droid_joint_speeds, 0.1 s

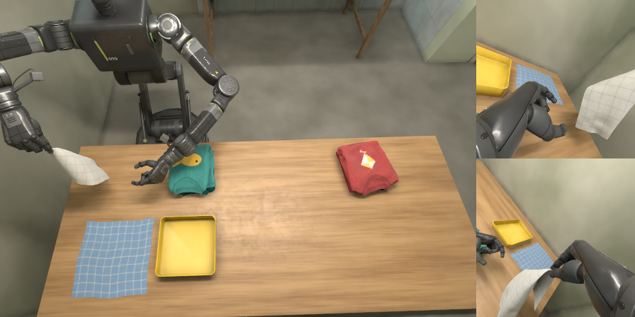R joints 123 36 -93 87 88 -64 34, 580 -106 396, 17 7 -98, 91 37 18, 0, tips 12 42 126, 16 54 126, 6 45 62, -10 43 56, -22 42 51. L joints 58 43 -63 86 118 -22 24, 583 66 156, -6 -95 -30, -100 7 0, 32, tips 15 -15 124, 15 -79 125, 6 -44 74, -10 -40 66, -22 -39 60. Torso joints 271. Base. Camera 969 443 1074, -42 2 -91, 7 100 -1

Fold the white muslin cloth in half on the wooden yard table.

[-0.14, 0.06, 0.15, -0.09, 0.32, 0.04, -0.73, 1.00, 0.000, 0.000, 0.000, 0.000, 0.000, 0.000, 0.000, 0.000, 0.000, 0.000, 0.000, 0.000, 0.000, 0.000, 0.000, 0.01, 0.04, 0.03, 0.02, 0.02, -0.04, 0.01, 0.67, 0.000, 0.000, 0.000, 0.000, 0.000, 0.000, 0.000, 0.000, 0.000, 0.000, 0.000, 0.000, 0.000, 0.000, 0.000, 0.000, 0.000, 0.000, 0.00]
